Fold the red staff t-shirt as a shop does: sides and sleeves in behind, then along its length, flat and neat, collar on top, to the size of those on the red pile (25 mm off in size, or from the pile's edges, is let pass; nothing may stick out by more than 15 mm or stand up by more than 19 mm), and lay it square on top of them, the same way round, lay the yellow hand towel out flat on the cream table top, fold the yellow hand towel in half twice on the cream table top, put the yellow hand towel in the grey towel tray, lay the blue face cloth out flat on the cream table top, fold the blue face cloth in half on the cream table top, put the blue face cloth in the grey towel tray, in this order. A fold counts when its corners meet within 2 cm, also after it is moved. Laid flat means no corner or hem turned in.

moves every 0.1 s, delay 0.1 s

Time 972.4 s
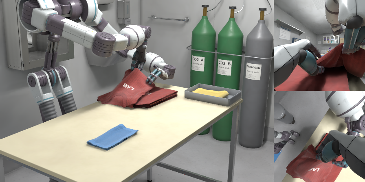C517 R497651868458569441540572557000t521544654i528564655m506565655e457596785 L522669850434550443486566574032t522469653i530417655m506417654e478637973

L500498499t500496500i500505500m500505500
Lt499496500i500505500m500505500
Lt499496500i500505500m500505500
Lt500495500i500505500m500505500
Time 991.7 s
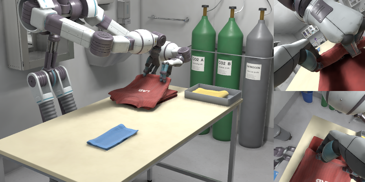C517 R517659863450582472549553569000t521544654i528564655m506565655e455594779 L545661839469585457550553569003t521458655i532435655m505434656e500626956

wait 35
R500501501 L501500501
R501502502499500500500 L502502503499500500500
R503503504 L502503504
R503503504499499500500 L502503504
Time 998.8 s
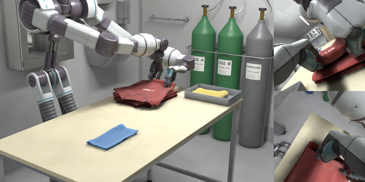C517 R525672875457580459547559566000t521544654i528564655m506565655e460599799 L553672850464579450546562564003t522458655i532435655m505434656e499629954

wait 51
Rt502517495i501489496m500497498 Lt501480494i498511496m501506496
R499500499t501505497i501502499m500506499 L499500499t501493497i498499499m500496498
R499501499t500492499i501515500m500512500 Lt500505498i498486499m500486498
R499501498t500488499i500516499m500512499 L499500498t500510499i499483499m500484500
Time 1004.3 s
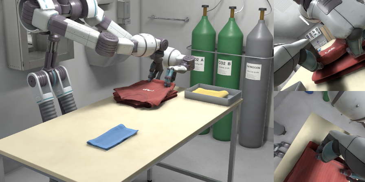C517 R525672875457580459547559566001t521544654i530565655m506567655e460599799 L553672850464579450546562564004t521458654i531434656m506432656e499630954

Rt500487500i500516499m500514500 L499500498t500511500i500484499m501487500
R499500499t500494500i500508499m500508500 L499500498t500506500i500492500m500495500
R499501499i500503500 L499500499i500498500
R499501498 L499499499i500501500
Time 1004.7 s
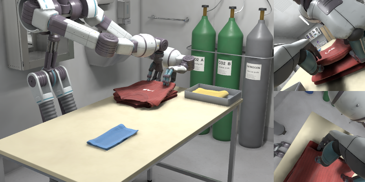C517 R525672874457580459547559566030t521532653i530583654m506583654e460599798 L552672849464579450546561564031t521468653i530416654m506416655e499630953

R499501498 L499499499
L499500498
R499501499 L499500498
R499501499
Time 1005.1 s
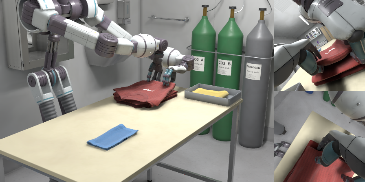C517 R524672873457580459547559566031t521532653i530583654m506583654e459599797 L552672849464579450546561564031t521468653i530416654m505416655e498630953

hold
hold
R500500500 Lt500499500
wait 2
R501500501 L501500501
R502500503 L502500503
R504500506 L504500506
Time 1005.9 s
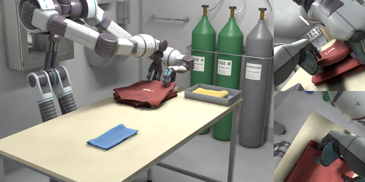C517 R524673873457580459547559566031t521532653i530583654m506583654e459599797 L552672849464579450546561564030t522467653i530416654m505416655e499630953

R505500507 L506500509
R506500509 L507500510
R507500509 L508500511
R506500510 L508500511e503495503
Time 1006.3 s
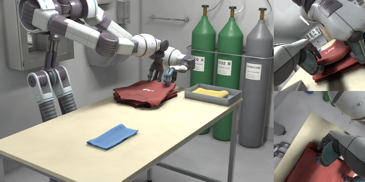C517 R527673876457580459547559566031t521532653i530583654m506583654e461599801 L554672852464579450546562564030t522467653i530416654m505416655e499629954

R506500509 L508500511e504495503
R505500508 L507500510500500500500e503496502
R505500505 L506500509
R503498504 L506498508
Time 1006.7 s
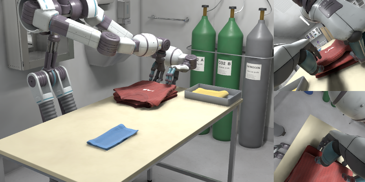C517 R529673880457580459547559566031t521532653i530583654m506583654e462599807 L558671857464579450546562564030t522467653i530416654m505416655e500627955

R501497504500499498500 L505496506501500499500
R501493503501498497500 L504493505503499498500
R500490502502498496500 L503490504504499497500
R499488502502498495500 L502488504505499496500
